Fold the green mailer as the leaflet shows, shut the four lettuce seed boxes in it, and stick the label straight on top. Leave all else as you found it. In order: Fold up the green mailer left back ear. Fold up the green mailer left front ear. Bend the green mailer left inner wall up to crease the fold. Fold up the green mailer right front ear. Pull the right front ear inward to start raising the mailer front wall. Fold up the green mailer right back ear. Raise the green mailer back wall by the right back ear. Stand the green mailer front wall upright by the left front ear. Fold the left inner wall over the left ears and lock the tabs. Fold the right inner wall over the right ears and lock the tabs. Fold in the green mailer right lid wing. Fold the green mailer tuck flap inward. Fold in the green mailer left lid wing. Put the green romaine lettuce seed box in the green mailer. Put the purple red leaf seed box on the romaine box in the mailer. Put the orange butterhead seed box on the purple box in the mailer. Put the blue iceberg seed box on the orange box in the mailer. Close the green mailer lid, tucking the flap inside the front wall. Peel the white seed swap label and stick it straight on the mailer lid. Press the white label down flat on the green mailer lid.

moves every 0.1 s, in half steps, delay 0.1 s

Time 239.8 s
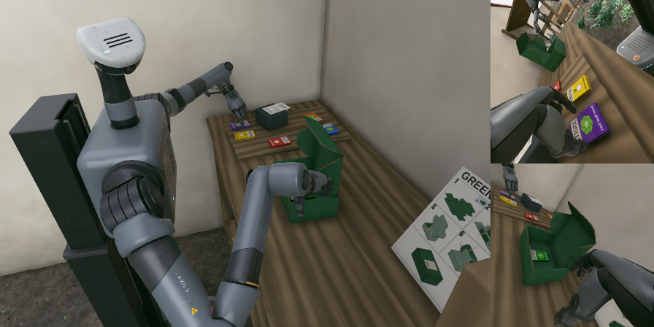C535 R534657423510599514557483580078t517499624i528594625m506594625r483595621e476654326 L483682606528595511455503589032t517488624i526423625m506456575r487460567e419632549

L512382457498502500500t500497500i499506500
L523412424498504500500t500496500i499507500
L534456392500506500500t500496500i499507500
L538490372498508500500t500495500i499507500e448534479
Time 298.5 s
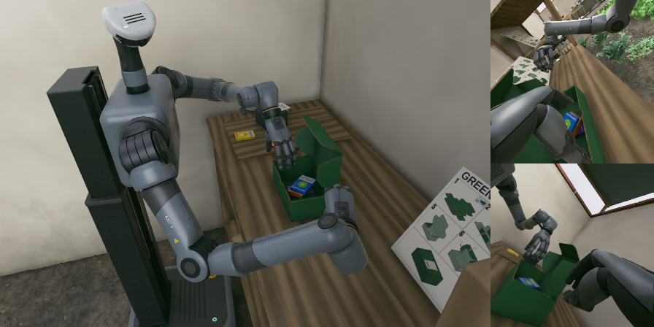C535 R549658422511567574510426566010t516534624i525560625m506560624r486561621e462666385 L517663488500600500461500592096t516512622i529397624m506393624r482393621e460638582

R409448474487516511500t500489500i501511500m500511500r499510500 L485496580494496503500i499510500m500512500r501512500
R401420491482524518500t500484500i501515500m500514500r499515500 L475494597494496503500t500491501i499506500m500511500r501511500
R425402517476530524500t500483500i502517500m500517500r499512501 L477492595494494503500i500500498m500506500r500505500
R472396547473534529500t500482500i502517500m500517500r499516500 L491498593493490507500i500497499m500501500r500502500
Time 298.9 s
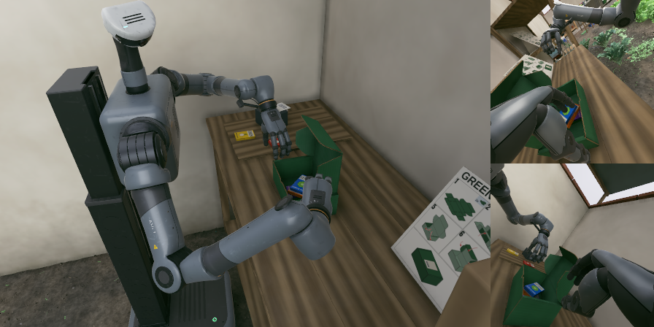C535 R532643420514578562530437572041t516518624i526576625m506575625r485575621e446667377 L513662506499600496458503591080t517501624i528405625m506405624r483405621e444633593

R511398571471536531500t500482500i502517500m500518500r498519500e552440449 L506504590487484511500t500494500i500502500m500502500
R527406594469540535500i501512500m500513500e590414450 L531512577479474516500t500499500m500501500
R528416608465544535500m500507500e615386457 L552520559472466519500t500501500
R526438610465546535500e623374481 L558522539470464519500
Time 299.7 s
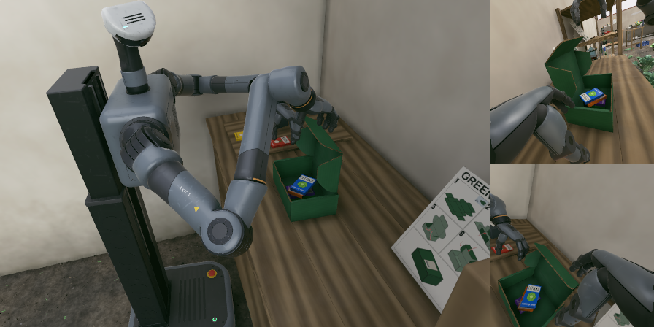C535 R540618459491599513587502549077t516500624i528594625m506594625r483594621e490625377 L531669526486588455420517558078t516501623i528406625m506406624r483406621e436638594

R553512620474532524500e592428626 L573534507470464519500
R563526615478526520500e568440624 L573538489475470514500
R568532608482522518500e550452628 L565540462487482507500
R561538599485518515500 L549540443
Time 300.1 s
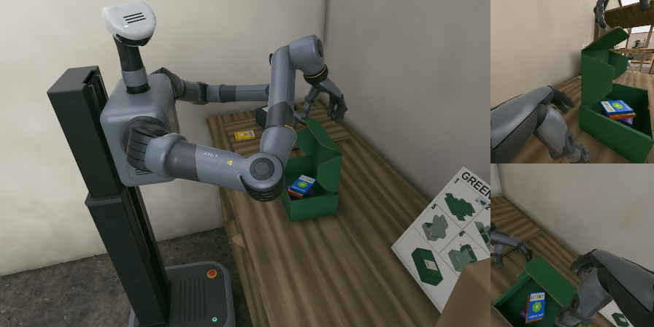C535 R553622483476597499593524527077t516500624i528594625m506594625r483594621e506612403 L546676523487577437409516538078t516501623i528406625m506406624r483406621e444645587

R546542584487516511500 L529540441
R526544562491512507500 L513536449
R501544530494506503500 L504530459
R486536505 L499522470
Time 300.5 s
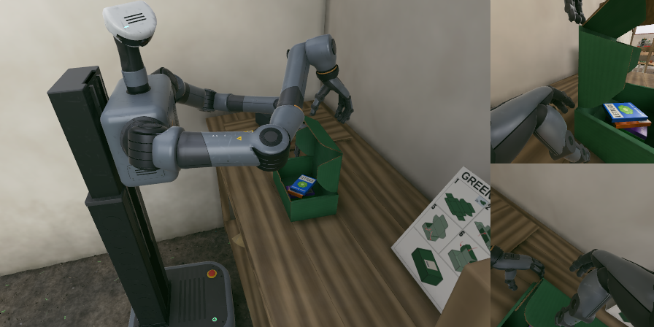C535 R559631495470595494594531517077t516500624i528594625m506594625r483594621e508610419 L550684513488577437409516537078t516501623i528406625m506406624r483406621e449650581

R490520497 L498512482
hold
hold
hold
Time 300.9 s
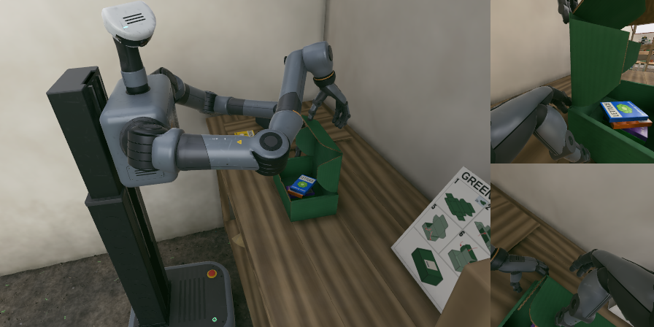C535 R557634495470595494594531517077t516500624i528594625m506594625r483594621e508612418 L550686510488577438409516537078t516501623i528406625m506406624r483406621e449651580

hold
hold
hold
R502500496 L490500499500498500500
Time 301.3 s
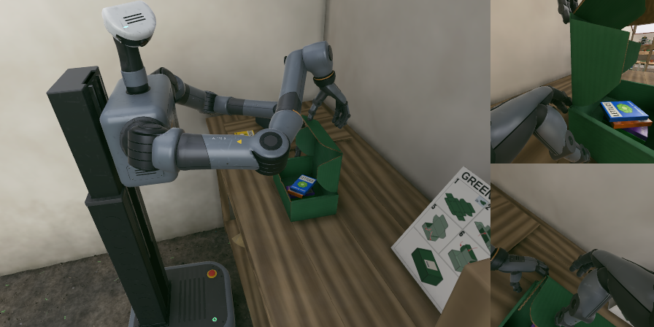C535 R557634495470595494594531517077t516500624i528594625m506594625r483594621e508612418 L550686510488577438409516537078t516501623i528406625m506406624r483406621e449651580

R503500492 L482498500
R489508491 L482498498
R471514491 L488498497
R463520491
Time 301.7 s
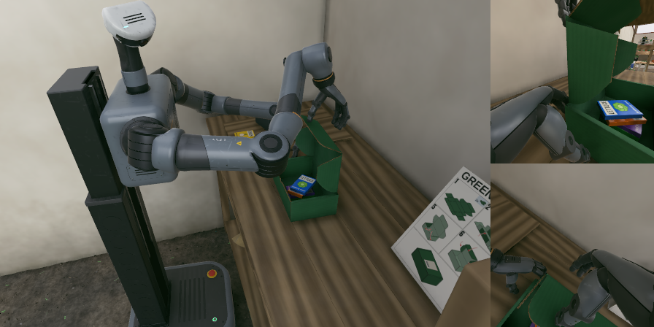C535 R555635493470595494594531517077t516500624i528594625m506594625r483594621e508614416 L547686510489577438408516536078t516501623i528406625m506406624r483406621e446651582

R461520492 L498500500
R459522492t501500500e495506468
R453526492e494496460
R451528490t501499500e493504463
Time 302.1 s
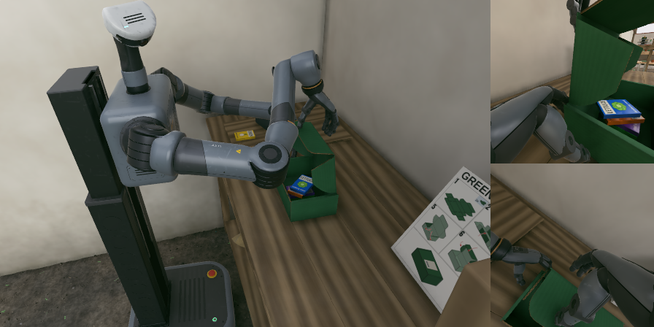C535 R546640492470595494594531517077t517500624i528594625m506594625r483594621e507616409 L547686510489577438408516536078t516501623i528406625m506406624r483406621e446651582

R453528490500500500500
R457530492503500492500t500499500
R459532492504500482500
R457534492504500478500
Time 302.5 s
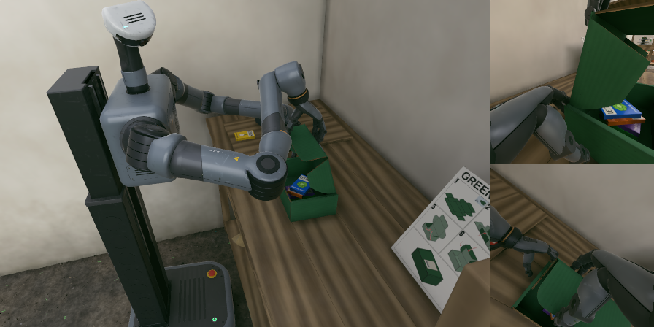C535 R536647490477597496596524518080t517498624i528595625m506595625r483594621e504620402 L547686510489577438408516536078t516501623i528406625m506406624r483406621e446651582

R457536492504500474500
R459548492506502457500i500499500
R461554494511502443500t500501500
R480546498510500453500t500502500m500499500
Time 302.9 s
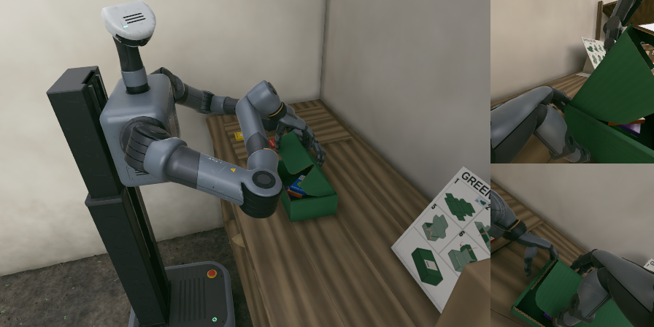C535 R529656488507600501598492518079t517498624i528594625m506595625r483594621e500627394 L547686510489577438408516536078t516501623i528406625m506406624r483406621e446651582

R504536502505500471500i500499500e485530487
R523534506503500488500
R531536507
R533536505498500502500t500501500
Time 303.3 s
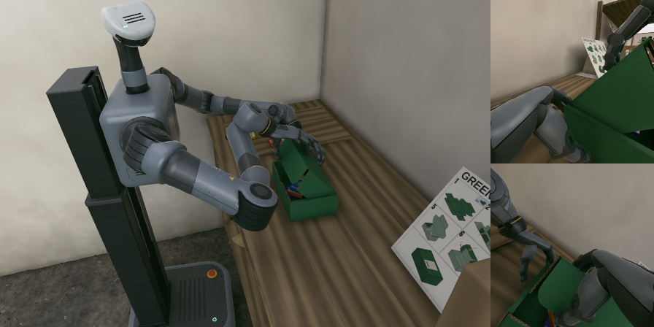C535 R532663489520598504596480518078t517499623i528593625m506594624r483594621e497632392 L547686510489577438408516536078t516501623i528406625m506406624r483406621e446651582

R528534503499500506500
R514532503
R500530500500500498500
R492528499t500503501
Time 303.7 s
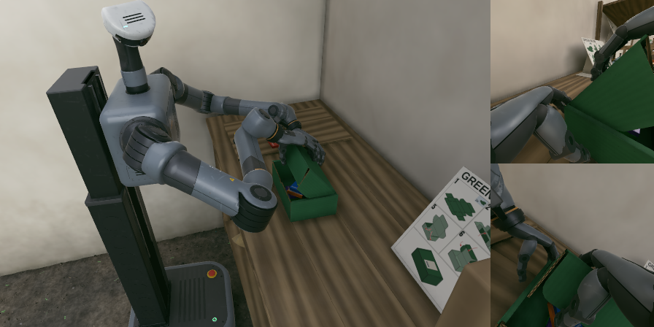C535 R535669490519598504596481518081t517498623i528595624m506596624r483594621e497634393 L546686510489577438408516536078t516501623i528406625m506406624r483406621e446651582

R490526497
R488524497t500504501m500497501
R486522497499500506500i500495501m500496501
R486518497499500510500t500505501m500497501
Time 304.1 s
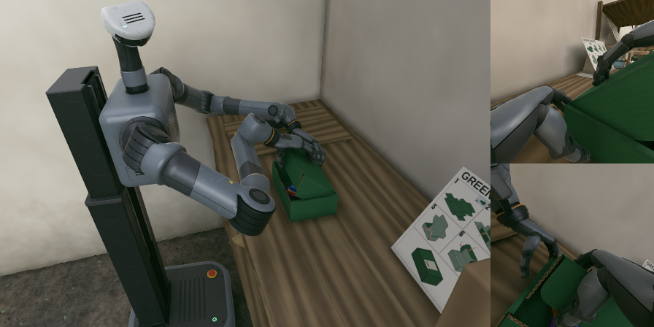C535 R533671490521598504596478518084t516497623i528597624m506597624r483596621e496635392 L546686510489577438408516536078t516501623i528406625m506406624r483406621e446651582

R488512497497500514500t500508501i499493501m500497500
R492510497496500518500
R494510499494500525500m500495500e507492505
R496512498495500529500t501505500m500494501e509488507
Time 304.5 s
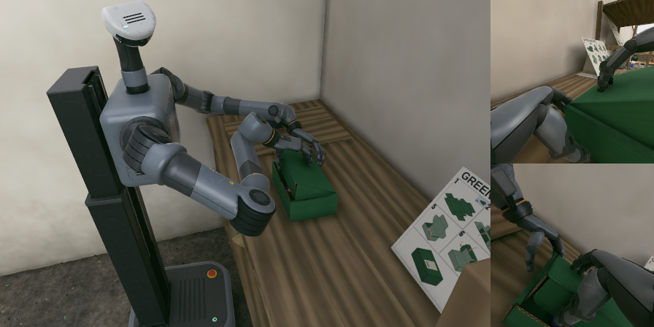C535 R531672489511599502598489518081t516500624i528597624m506599623r483595621e496635393 L546686510489577438408516536078t516501623i528406625m506406624r483406621e446651582

R496514498495500531500
R496520498495500531500m500494501 L502502500
R496524500494498527500t500508501
R498526500496498522500t500511502i499491502m500492502
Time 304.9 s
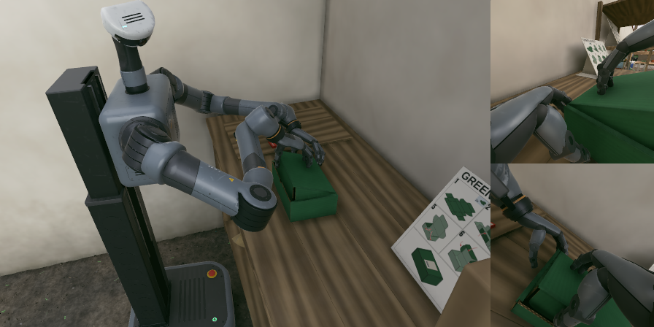C535 R530672489498600500598502518087t517496623i528598624m506602622r483595621e498633394 L546686510489577438408516536078t516501623i528406625m506406624r483406621e446651582

R498526500t500513501m500491502
R498526500497500516500t500515501i499489501r500498500
Rt500516501i499489501m500490502
Rt501517502i499488501r500498500
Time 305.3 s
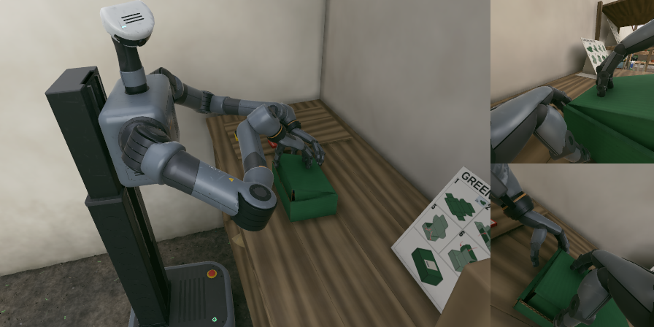C535 R530672489496600500598504518087t516496623i528598624m506602622r483595621e498633394 L546686510489577438408516536078t516501623i528406625m506406624r483406621e446651582

Rt501518502r500497500
Rt501519501i499487501m500489502
Rt501520501r500497501
Rt501521501i499486501m500488502r500496501
hold
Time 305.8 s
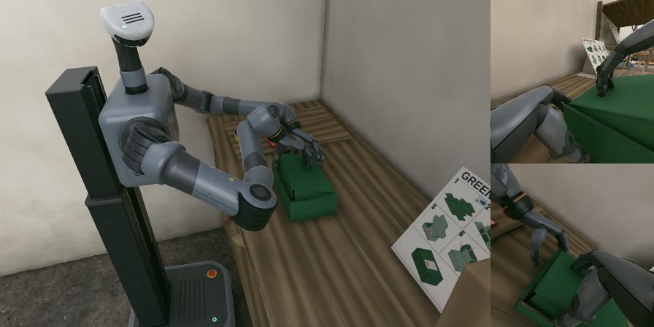C535 R530672489497600500598503518086t516497623i528597624m506602623r483594621e498633394 L546685510489577438408516536078t516501623i528406625m506406624r483406621e446651582

Rt501518502i499487502m500489502r500497500 L506504503
Rt501516502i499489502r500498500 L506506503
Rt501515502m500490502
Rt501519501i499488501m500489502r500497500
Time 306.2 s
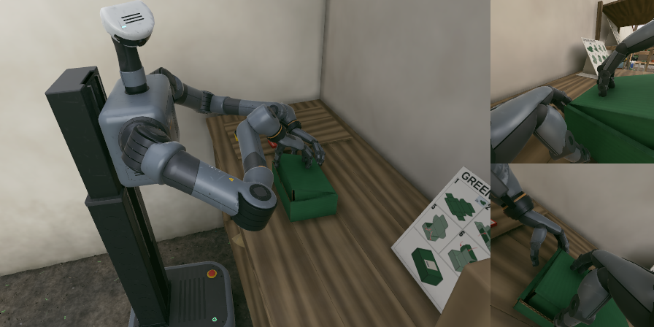C535 R530672489497600500598503518087t516496623i528597624m506602623r483594621e498633394 L546686510489577438408516536078t516501623i528406625m506406624r483406621e446651582

Rt501527501i499483501m500486502r500496500
Rt501529500i499482501
Rr500496501
Rt501526500i499483501r500496501
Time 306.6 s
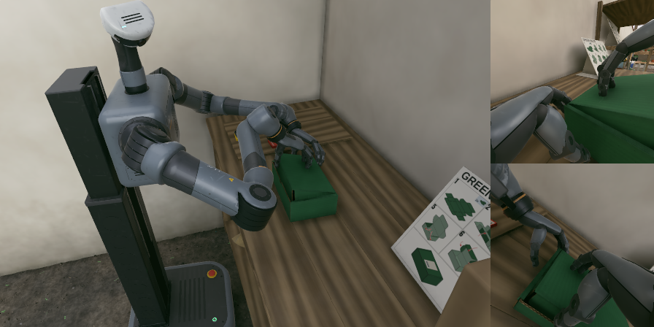C535 R530672489497600500598503518085t516498623i528597624m506603623r483593621e498633394 L546686510489577438408516536078t516501623i528406625m506406624r483406621e446651582

Rt501524500i499484501
Rt501521501i499485501m500487501r500497500
R500524500t501518501i499487501m500488501
R496514496500498500500t501516501i499488501
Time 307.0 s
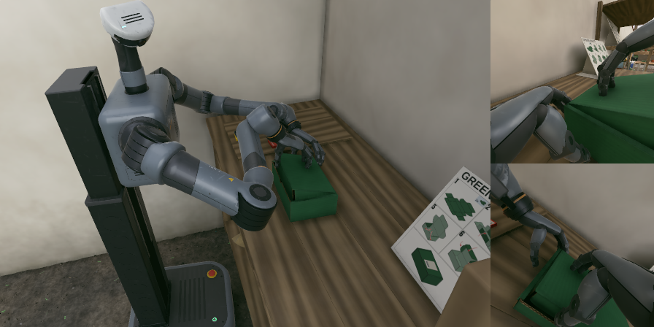C535 R530672489497600500598503518085t516498623i528597624m506603623r483594621e498633394 L546686510489577438408516536078t516501623i528406625m506406624r483406621e446651582

R489502493502500482500t501515501i499489501
R493492495502500480500t501512501i499491501m500491501r500498500
R502488498503500488500i500494500m500495500r500498500
R506490499501500494500t500504500m500497500
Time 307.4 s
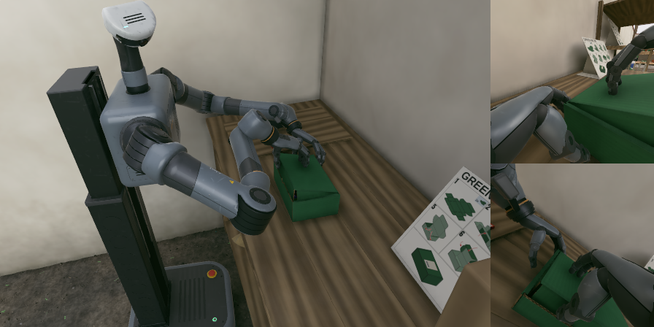C535 R529671488511599502598489518066t517506624i527586625m506591624r484590621e496634392 L547686510489577438408516536079t516501623i528405625m506406624r483406621e446651582

Rt500493499i501508500m500503500r500504500
Rt500492499
Rt500492499 Li500503500
Rt500496500
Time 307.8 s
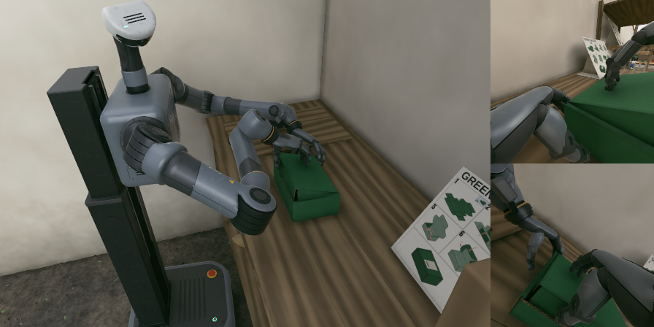C535 R529670488512599502598488518078t517499623i528594625m506594624r483594621e496634392 L547686510489577438408516536078t516501623i528406625m506406624r483406621e446651582

Rt500500501
Rt500502500
L498498498
Rt500501500
R500500498 L498498498
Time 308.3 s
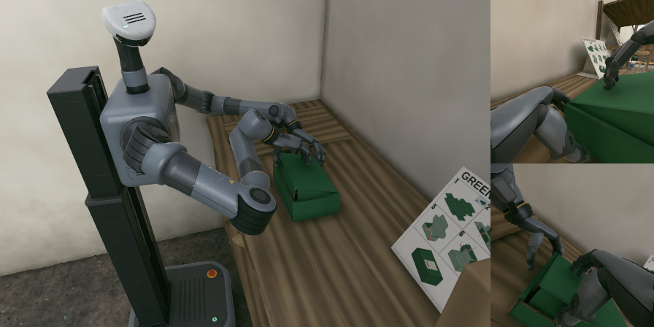C535 R529670488512599502598488518079t517499623i528594625m506594624r483594621e496634392 L547686510489577438408516536078t516501623i528407625m506406624r483406621e446651582

hold
Li500500501
Rt500501500
Li500499500
Rt500502500
hold
L496498498
hold
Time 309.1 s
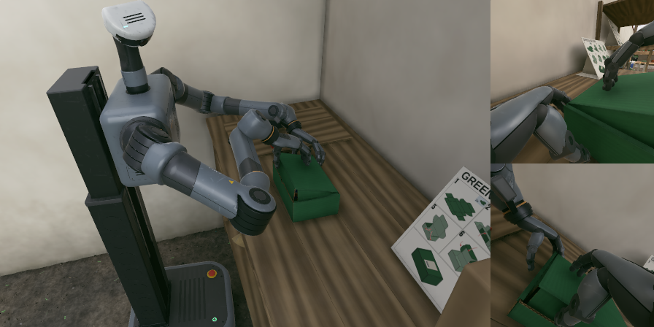C535 R529670488512599502598488518078t517499623i528594625m506594624r483594621e496634392 L546686510489577438408516536078t516501623i528406625m506406624r483406621e446651582

Li500501500
hold
Rt501502500
Li500502500
R495498492499498506500
R490494483497494512500
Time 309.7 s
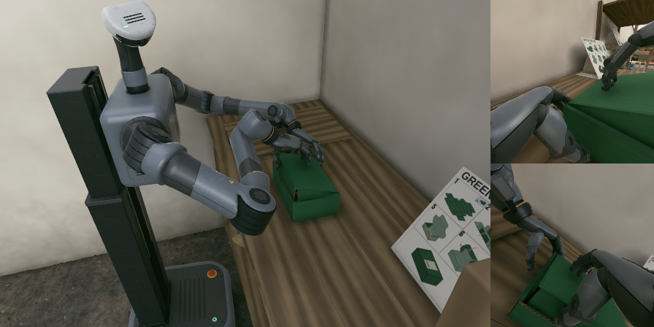C535 R529670487510599502598490519078t517500623i528594625m506594624r483594621e496634391 L546686510489577438408516536078t516501623i528406625m506406624r483406621e446651582

R485494485497496512500
R479496492499498508500t499499500
R484502495499500506500
R490508497498500504500
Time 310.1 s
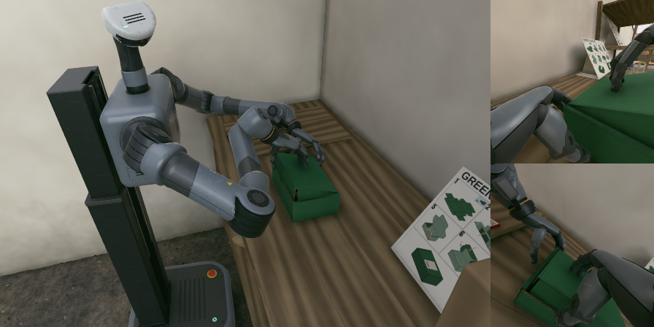C535 R525669485503600501598497521078t517500623i528594625m506594624r483594621e495633389 L546686510489577438408516536078t516501623i528407625m506406624r483406621e446651582

R494512499498500504500
R494516501499500506500
R496512500m500498501
R498506500 Li500500501
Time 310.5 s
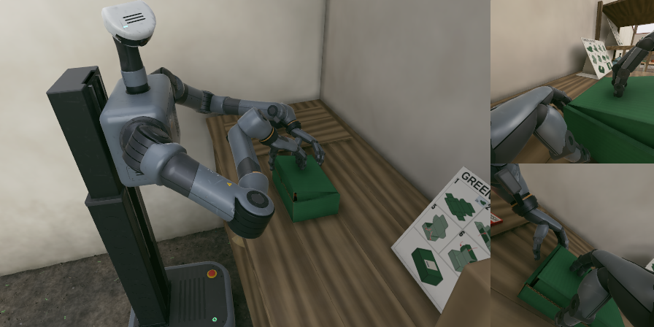C535 R524671485500600500598500521079t517499623i528594625m506595624r483594621e495634389 L546686510489577438408516536078t516501623i528407625m506406624r483406621e446651582

Li500499500
hold
hold
R498508500500500502500m500497500
R496514500498500504500
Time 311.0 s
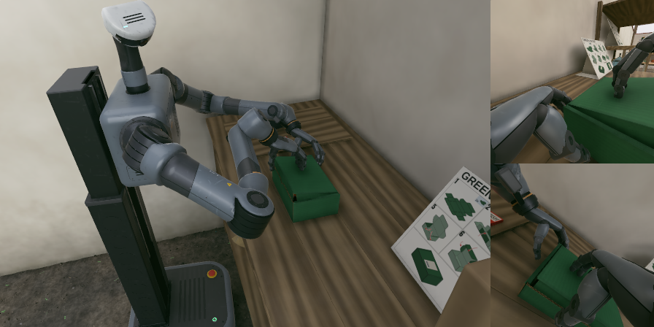C535 R524672485500600500598500521079t517499623i528594625m506595625r483594621e495634389 L546686510489577438408516536078t516501623i528406625m506406624r483406621e446651582

R494514499499500506500
R496512498499500508500
R498510498
R500508500500500504500
